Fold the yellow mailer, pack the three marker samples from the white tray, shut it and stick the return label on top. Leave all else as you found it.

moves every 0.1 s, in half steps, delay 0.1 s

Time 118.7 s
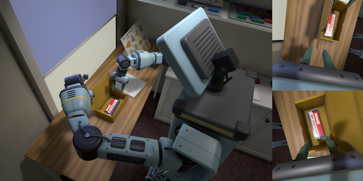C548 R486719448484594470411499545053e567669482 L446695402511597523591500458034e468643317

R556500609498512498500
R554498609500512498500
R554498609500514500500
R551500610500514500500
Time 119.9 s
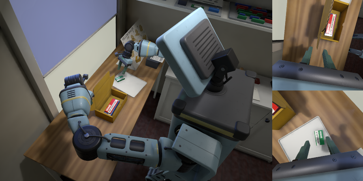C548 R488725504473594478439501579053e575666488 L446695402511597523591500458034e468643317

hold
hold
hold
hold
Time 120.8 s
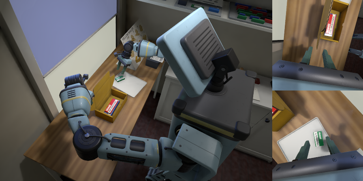C548 R487725504473594479439500579053e573666487 L446695402511597523591500458034e468643317

R513582505500510500500
R509590504
R502564502
R500536500
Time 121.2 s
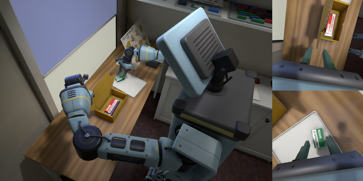C548 R489739504472594480442501582053e573672485 L446696402511597523591499458034e468643317

R500512500500500500460
R500500500500500500460
R500500500500500500460
R500500500500500500490
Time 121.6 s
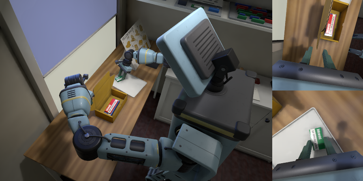C548 R489743504472594480442500582038e572674483 L446695402511597523591500458034e468643317

R500494500500500500490
R500466500502500500490
R500430502e519466526
R502400502500500500500e520452531
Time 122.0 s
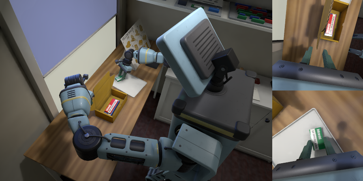C548 R489740504472594480442500582038e573673484 L446696402511597523591499458034e468643317

R502394498e515452525
R502430498
hold
R500502500
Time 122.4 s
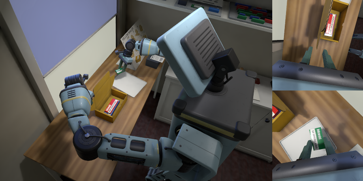C548 R489720504472594481442499582038e577664489 L446695402511597524591500458034e468643317

hold
hold
hold
R500500500
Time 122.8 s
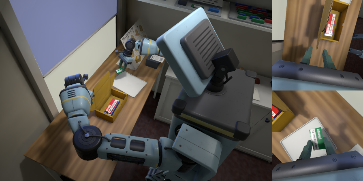C548 R489721504472594480442500582038e577664489 L446695402511597523591500458034e468643317

hold
R502498502
hold
R500500500
hold
R522498490500492500500
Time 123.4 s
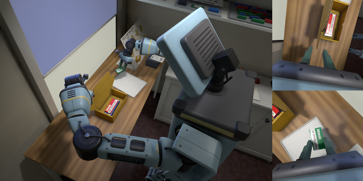C548 R490720505472594480442500582038e577664489 L446695402511597523591500458034e468643317

R567492472500476500500
R589488450500464500500
R580488428498460500500
R538494410498464500500
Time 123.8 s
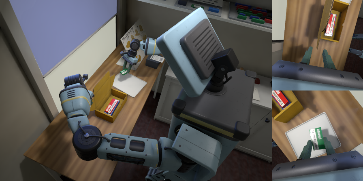C548 R501719499475594477431499572038e589665494 L446695402511597523591500458034e468643317

R490500398498474500500e485504495
R458502394498482498500e450504484
R447500396500486498500e438506475
R449500396500488500500
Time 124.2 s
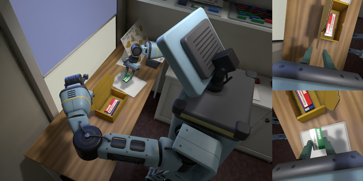C548 R501718478481594471417500556038e588666494 L446696402511597523591499458034e468643317

R449500396500488502500
R449502396500488500500
R447502398500488500500
R447502398500486500500
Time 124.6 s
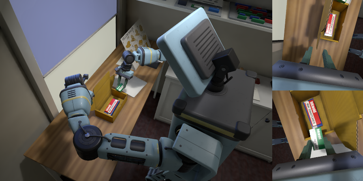C548 R490719455484594470412500548038e574668486 L446695402511597523591500458034e468643317

R449508400500486502500e431500446
R457526420500490502500
R472558454
R487576481500498500500
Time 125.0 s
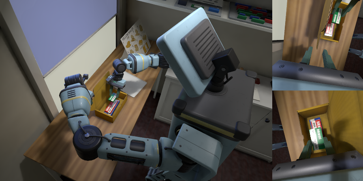C548 R479721435487594468408500540038e560669475 L446695402511597523591500458034e468643317

R497568495
R500540500
R500518500
R500504500500500500516
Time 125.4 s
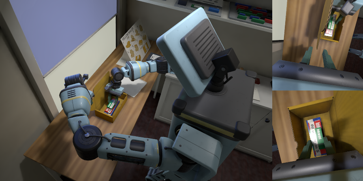C548 R478735432487594468408500539038e558676470 L446695402511597523591500458034e468643317

hold
hold
hold
hold
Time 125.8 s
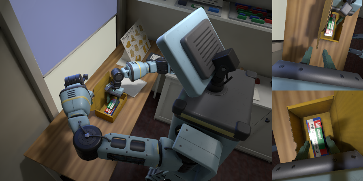C548 R478735432487594468408500539054e558676470 L446695402511597523591500458034e468643317

hold
R500456502
R503412507500500500480
R511402529499500504500
R524424552495500503500e533464547
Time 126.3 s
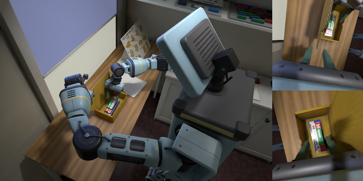C548 R478723433486594468408500539054e558672472 L446695402511597524591500458034e468643317

R532440574493500505500e546472554
R536452585493500505500
R539460589491500504500
R533460588491498506500
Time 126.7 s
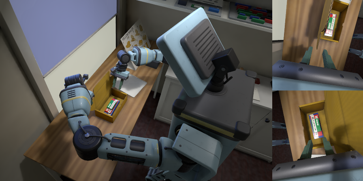C548 R485711450483592464408498539034e568666483 L446696402511597523591499458034e468643317

R514464593493498507500
R488468589493500507500
R460476578493500507500
R439484561493500505500
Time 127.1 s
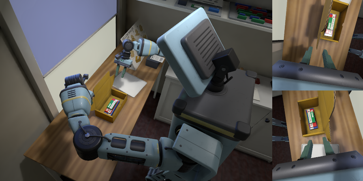C548 R486703469478588458408496539034e575663488 L446695402511597523591500458034e468643317

R449492539495500503500
R476496516
hold
hold
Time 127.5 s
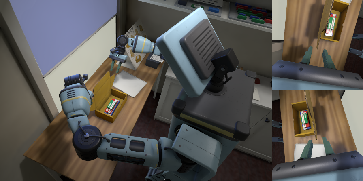C548 R478701476477586455408495539034e566660483 L446696402511597523591500458034e468643317

R500504500 L502504502
R496522489500502498500 L501524506502500502500
R496540481500504498500e502516498 L504546511501502504500e501514504
R494550476500506498500e504522499 L506556513501502504500
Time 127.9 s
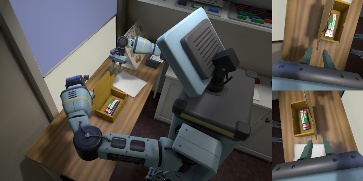C548 R478704475477587456408495540034e566661483 L446699403510597524591501458034e468644318

R498546481498506500466e505522497 L505550515503500505466
R499528485 L504532509
hold
hold
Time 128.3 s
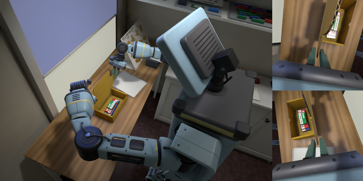C548 R477712471475586456410496542006e566665482 L447707406508596525591504458007e468648319

hold
hold
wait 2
R500502500502506500500 L502502500500496500500
R509502494500530500500 L511502498500470498500
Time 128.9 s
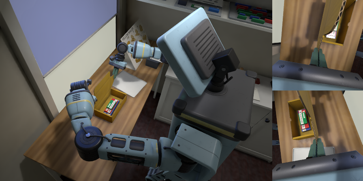C548 R477712471476586456410496542002e566665482 L447707405507596525591504458002e468648319

R517502487498558498500 L522502494500442498500
R520502482496570497500 L527502497499430496500
R519502477496570497500 L528502502499430496500
R515502474496570497500e542514516 L528502504499430496500e500484502
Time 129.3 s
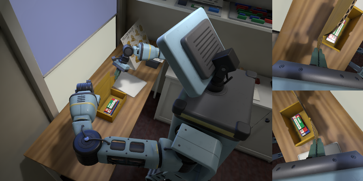C548 R480712469462586466430497572002e578668488 L451707405499596528600503492002e468647314

R512502472496572497500e523536498 L527502507499428496500e501482515
R508502471496572497500e504556478 L528500512499426496500e501494525
R504502468498574500500e491574462 L529502516500424498500e504524531
R503506464499580506500e481572453 L531506518504420503500e505542538
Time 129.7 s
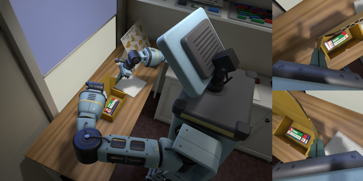C548 R483712464450586489478499597002e584675489 L457707406487596524590501545002e468644316

R503510462499580514500e481560453 L533510521508420510500e506534540
R503516464502574523500 L535516519515426517500
R506524471504558531500 L532524513520442524500
R511528478509536538500 L530530504522464531500
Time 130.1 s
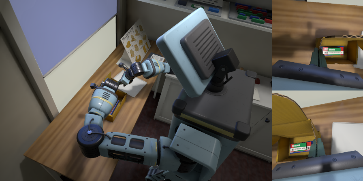C548 R484713456444580523536499593002e580689479 L463709409466592518549501587002e469651324

R513532486513516539500 L527536495522484535500
R514532491517504538500 L524538491519498536500
R513532494519496536500e556530497 L520538490515504536500e507532504
R513530498524492533500 L516538489512508533500e507530505
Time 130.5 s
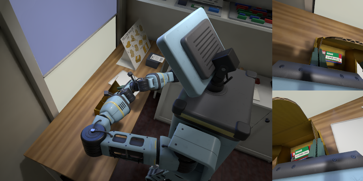C548 R487719453427555540550505586002e589700474 L468714409438574526535497594002e471658327

R508524500520492522500 L514530491507510524500e505524503
R504512501509496508500 L509518496
L504510499501502496500
R498502500501500496500
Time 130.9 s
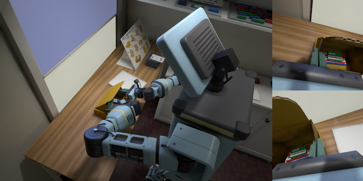C548 R489723453416535541545503589002e598704473 L471719408425557533540499592002e472662328

L504510499
L504510499499502496524
hold
hold
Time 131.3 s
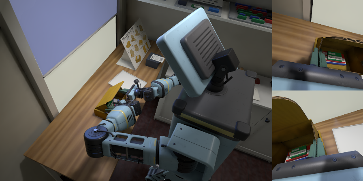C548 R489724452416535541545503589002e598704474 L471720407425557533540499592009e472663328

hold
L518482493
L551454478
L563438472493510496540e493466496
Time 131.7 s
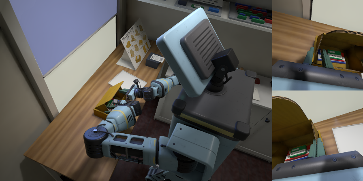C548 R489723452416536541545502589002e598703474 L473719407426559534540498592026e472663328

L549434477479530492540
L529434485467546489540
L518438489460556486530
L513438494456562483500
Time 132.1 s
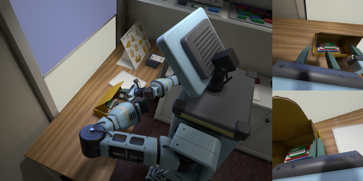C548 R489723453416536541545502589002e598703474 L483704402436567539558508581060e469651323

L509438498456562483500e498410457
L500442510456562485500e505420476
L491450527456562485500e507440504
L478462547460560484500e509460535
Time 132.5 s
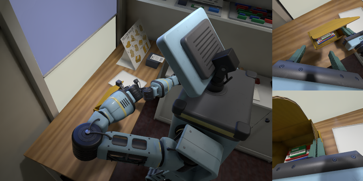C548 R489723452416536541545502589002e598703474 L485692401463585537589521542076e469633315

L467478565464556485500
L459488573466550487500
L462492570469544490500
L465494562473542493500
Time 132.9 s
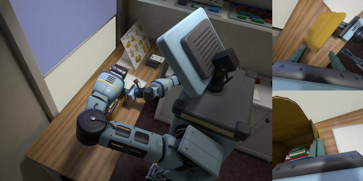C548 R489723452416536541545502589002e598703474 L479686414486597521599516497076e471628327

L464498558475538493500
L470518547479530494500
L481546535485522495500
L499556514491514496500
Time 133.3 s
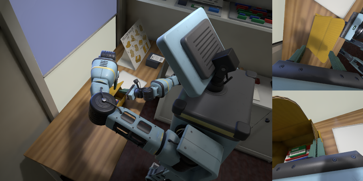C548 R489723452416536541545502589002e598703474 L472686427496600505594505467076e478631347

L517550497493506493500
L525544489494500489500e498522500
L523548488495498485500e500526502
L518552491493500482500e503534507
